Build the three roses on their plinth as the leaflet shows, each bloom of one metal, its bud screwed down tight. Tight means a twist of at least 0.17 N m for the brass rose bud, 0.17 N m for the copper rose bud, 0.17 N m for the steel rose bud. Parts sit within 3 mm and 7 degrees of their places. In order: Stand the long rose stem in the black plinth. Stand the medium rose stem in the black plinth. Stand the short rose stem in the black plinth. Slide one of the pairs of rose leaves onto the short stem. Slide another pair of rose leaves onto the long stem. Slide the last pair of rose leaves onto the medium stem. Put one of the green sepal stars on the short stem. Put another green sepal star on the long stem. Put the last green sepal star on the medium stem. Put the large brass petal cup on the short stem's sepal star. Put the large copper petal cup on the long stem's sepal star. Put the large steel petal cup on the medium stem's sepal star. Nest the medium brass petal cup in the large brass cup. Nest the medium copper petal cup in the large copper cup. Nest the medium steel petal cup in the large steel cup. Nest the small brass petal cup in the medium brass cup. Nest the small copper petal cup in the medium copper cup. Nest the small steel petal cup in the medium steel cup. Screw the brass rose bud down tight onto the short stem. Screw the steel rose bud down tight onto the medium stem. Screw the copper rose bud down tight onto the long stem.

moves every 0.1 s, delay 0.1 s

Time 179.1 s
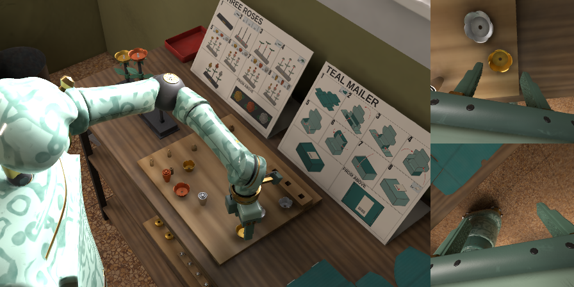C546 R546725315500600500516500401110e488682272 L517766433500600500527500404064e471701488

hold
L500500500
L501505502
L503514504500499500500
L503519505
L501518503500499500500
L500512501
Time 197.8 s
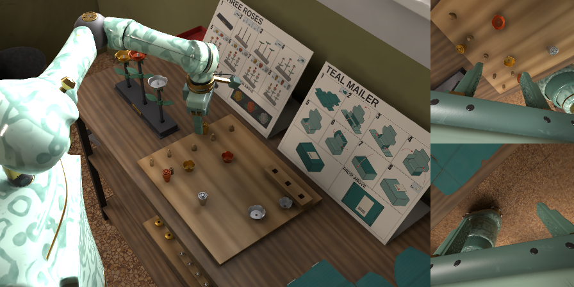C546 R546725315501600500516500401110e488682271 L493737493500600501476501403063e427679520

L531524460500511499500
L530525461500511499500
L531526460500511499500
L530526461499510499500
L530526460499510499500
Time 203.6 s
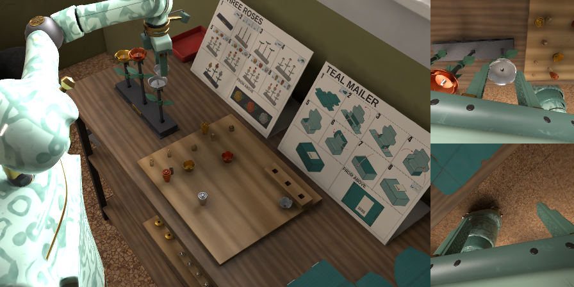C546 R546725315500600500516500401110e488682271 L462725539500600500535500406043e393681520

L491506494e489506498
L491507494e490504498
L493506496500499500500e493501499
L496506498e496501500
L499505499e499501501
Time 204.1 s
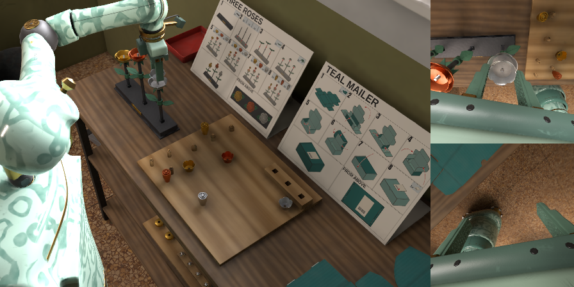C546 R546725315501600500516500401110e488682271 L459728537500600501537501407043e389683519

L500505499e500501501
L500506500
L499508500
L499509500
L500506500
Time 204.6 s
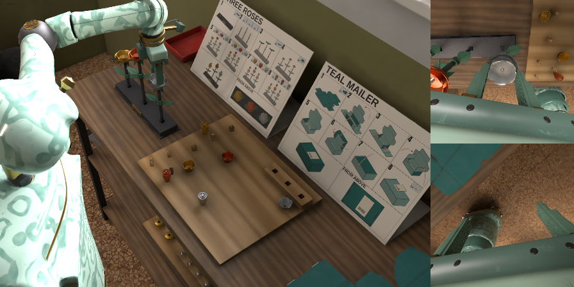C546 R546725315501600500516500401110e488682271 L458731536500600501537501407043e389683519

hold
hold
hold
hold
L499499500500500500510
L499499500500500500509
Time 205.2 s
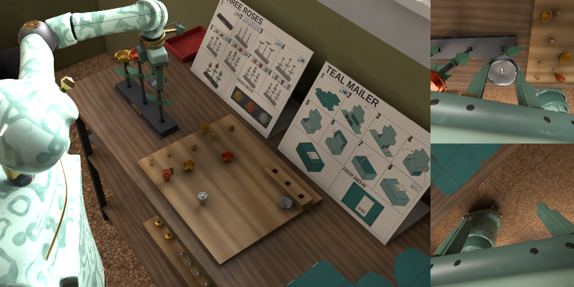C546 R546725315501600500516500401110e488682271 L459733536500600501537501407044e389683519

hold
hold
L500495499
L500487498
L504482492500499500500
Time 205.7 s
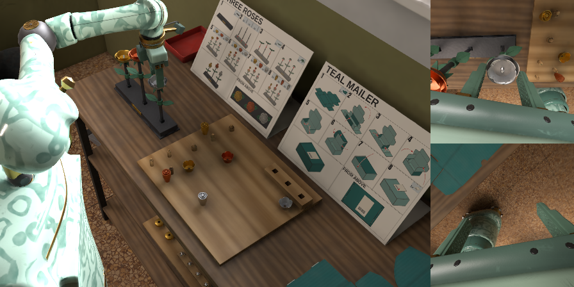C546 R546725315501600500516500401110e488682271 L458731536500600501537501407052e389683519

L509481481
L514488470500499500500
L518500461500498500500
L519513458
L519523459499498500500
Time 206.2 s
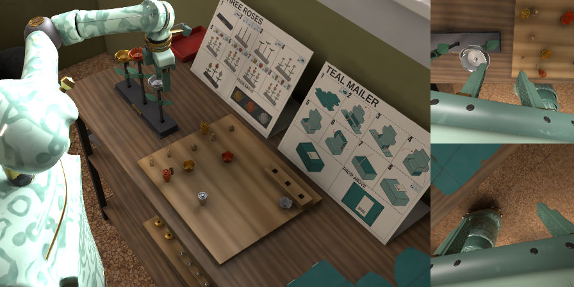C546 R546725315501600500516500401110e488682271 L465727522500600501539501408052e393681520

L519530461
L518535464499498499500
L516538466
L514539468500499499500
L514541470500498499500
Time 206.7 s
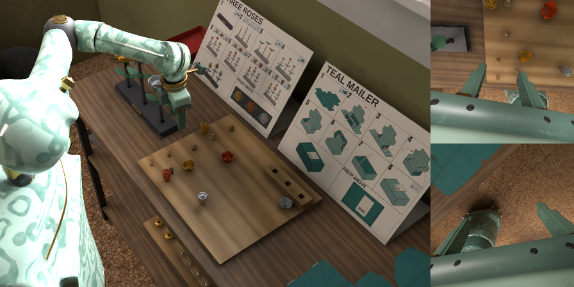C546 R546725315501600500516500401110e488682271 L475744502500600501542501409052e404681522

L514543472e531504500
L511539477499498499500
L508530484
L504520490
L502508496
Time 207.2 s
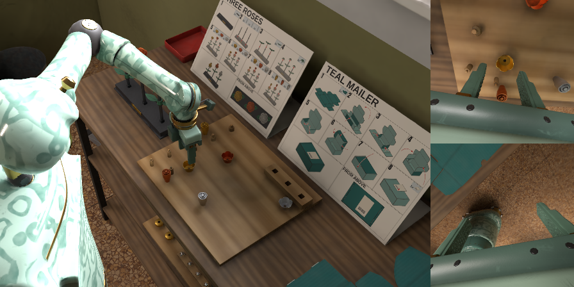C546 R546725315501600500516500401110e488682271 L480764490500600500545500411052e419684521

hold
L500500500500499500500
hold
L500500500500500500500
hold
L499505500
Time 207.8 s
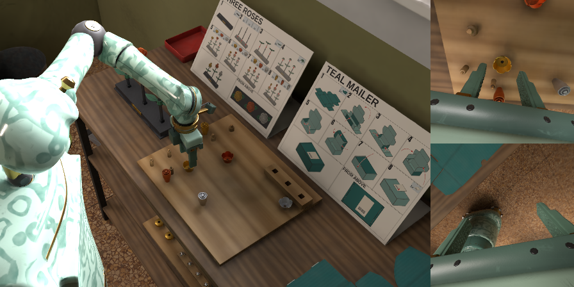C546 R546725315500600500516500401110e488682271 L481765489500600500545500411052e421685521

L500514500500501500500
L500519500
L500517500
L499511499
hold
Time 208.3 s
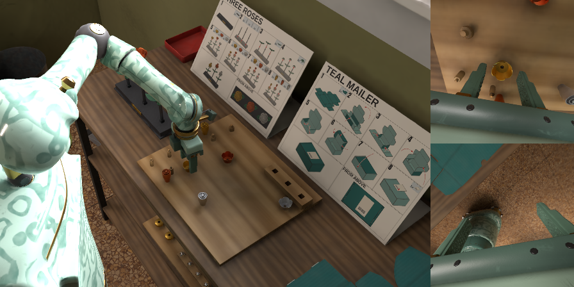C546 R546725315500600500516500401110e488682271 L481772490500600500545500411052e423687521

hold
hold
hold
L500500500500500500460
L500500500500500500460
L500500500500500500465
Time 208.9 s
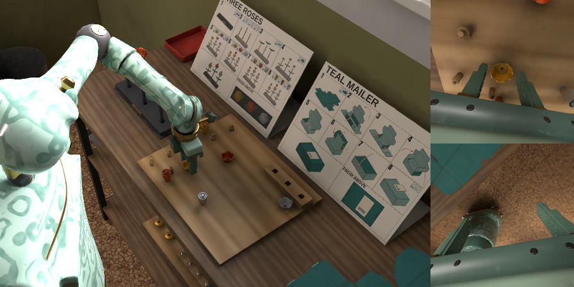C546 R546725315501600500516500401110e488682271 L481773489500600500545500411035e423687520

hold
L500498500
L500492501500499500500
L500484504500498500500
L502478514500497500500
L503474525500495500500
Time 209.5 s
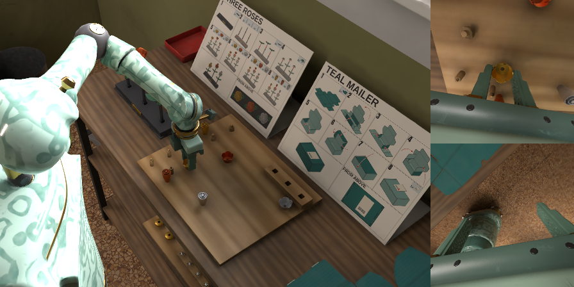C546 R546725315500600500516500401110e488682271 L481770490500600500546500411033e422686521

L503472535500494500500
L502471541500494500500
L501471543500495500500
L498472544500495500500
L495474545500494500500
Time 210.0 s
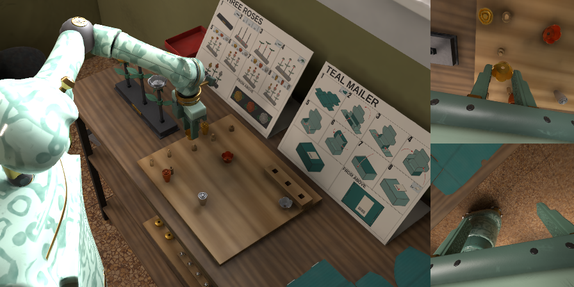C546 R546725315501600500516500401110e488682271 L482755509501600500554499416026e413682522

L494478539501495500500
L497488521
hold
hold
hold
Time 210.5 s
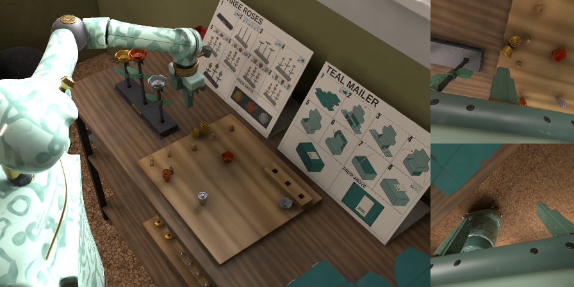C546 R546725315501600500516500401110e488682271 L481746524501600500559500420000e409681522

hold
L501507500501507498540
L502515499502514496540
L502519499503516495536
L502519498503517495500
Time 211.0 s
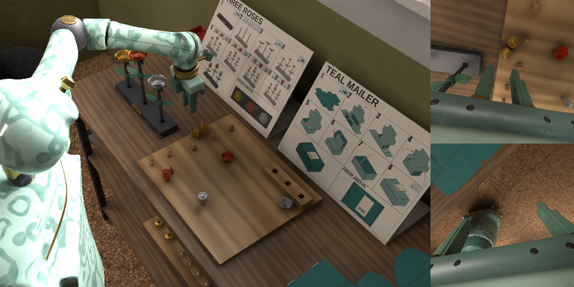C546 R546725315501600500516500401110e488682271 L482750524503600502551500414040e409682522

L502519498503517495500
L502518498502516494500
L502517498501516494500
L501516498501516495500
L501509499501510497500
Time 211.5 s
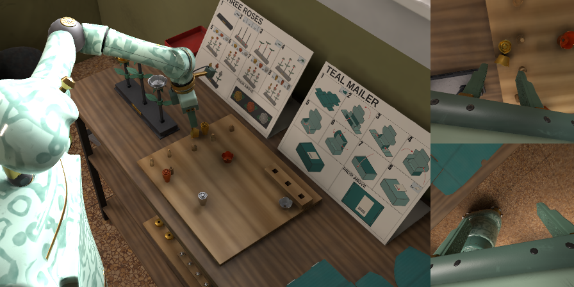C546 R546725315501600500516500401110e488682271 L483760523514599503522500402048e406683522

hold
L500499500500500499500
hold
hold
L500510500
